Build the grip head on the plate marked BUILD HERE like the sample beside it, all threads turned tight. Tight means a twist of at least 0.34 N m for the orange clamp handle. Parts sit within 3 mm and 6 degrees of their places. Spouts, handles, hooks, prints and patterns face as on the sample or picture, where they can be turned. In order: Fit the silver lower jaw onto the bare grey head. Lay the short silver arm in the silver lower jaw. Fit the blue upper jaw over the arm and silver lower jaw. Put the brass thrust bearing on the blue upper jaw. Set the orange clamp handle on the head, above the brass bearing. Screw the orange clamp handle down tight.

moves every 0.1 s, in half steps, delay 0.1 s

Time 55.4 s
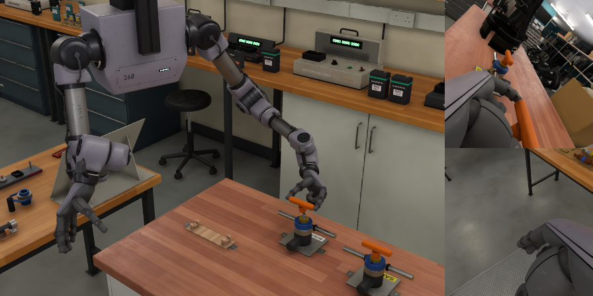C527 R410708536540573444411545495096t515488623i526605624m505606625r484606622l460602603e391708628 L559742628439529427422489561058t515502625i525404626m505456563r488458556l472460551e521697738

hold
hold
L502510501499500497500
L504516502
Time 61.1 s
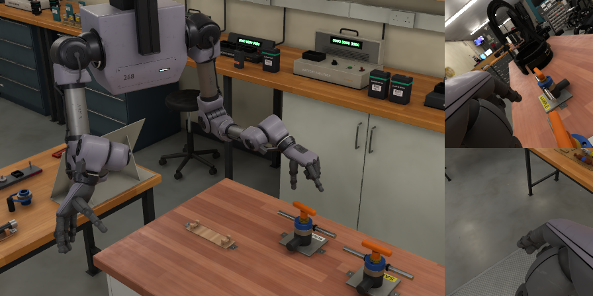C527 R410708536540573444411545495096t515488623i526605624m505606625r484606622l460602603e391708628 L564732637525594477429534561069t515512623i525399626m505457574r489460566l473463560e486711726

hold
L498502499500500500500
hold
hold
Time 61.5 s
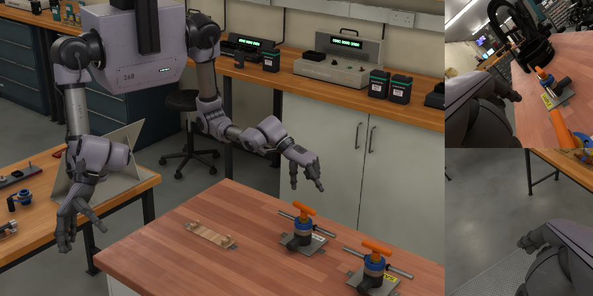C527 R410708536540573444411545495096t515488623i526605624m505606625r484606622l460602603e391708628 L564732637526594478428534561069t515512623i525399626m505457574r489460566l473463560e485711725

Lt502499500i501495498
Lt527482502i501488496m500500511r500501504
Lt554452492i503471485m500480540r500496527l500500511
Lt556424473i504464477m500431549r498460552l498485535
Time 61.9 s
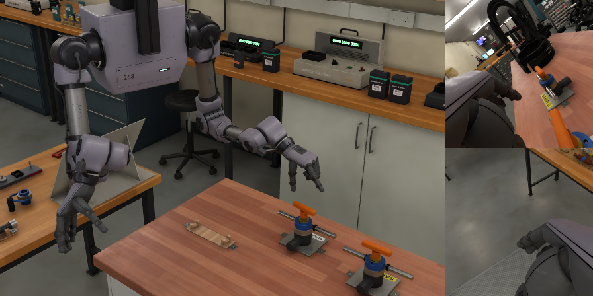C527 R410708536540573444411545495096t515488623i526605624m505606625r484606622l460602603e391708628 L564732637526594478428534561062t532503625i526393624m505458581r489461569l473463560e485711725

Lt524412455i503471478m500400520r492408535l489444541
Lt491430460i502486487m500411486r491402502l483420515
Lt479461477
Lt490488493i500501500m500488490
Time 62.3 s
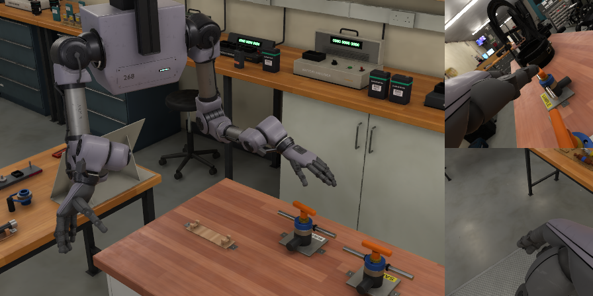C527 R410708536540573444411545495096t515488623i526605624m505606625r484606622l460602603e391708628 L564732637526594478428534561035t570407579i530359601m505354610r481367608l460397600e485711725

Lt495502504i498518515m500513510r500501500
Lt493517511i495549528m500558522r503533518l503512508
Lt482530512i492578523m500595496r508582510l511550513
Lt471541504i493574508m500587462r508594469l516575486
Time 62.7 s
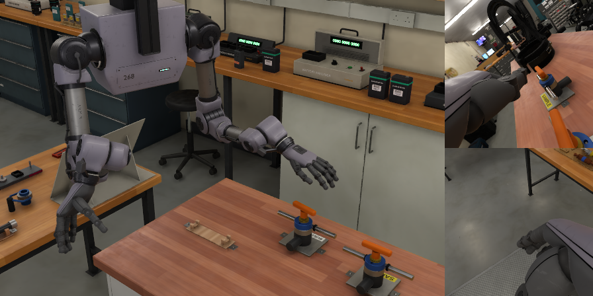C527 R410708536540573444411545495096t515488623i526605624m505606625r484606622l460602603e391708628 L564732637526594478428534561005t558409584i526391623m505388625r482379614l459391596e485711725

Lt468540494i496546497m500547450r505564450l512561460
Lt478526495l505528459
Lt489512495m500501490
Lt492504494m500500497r500500494
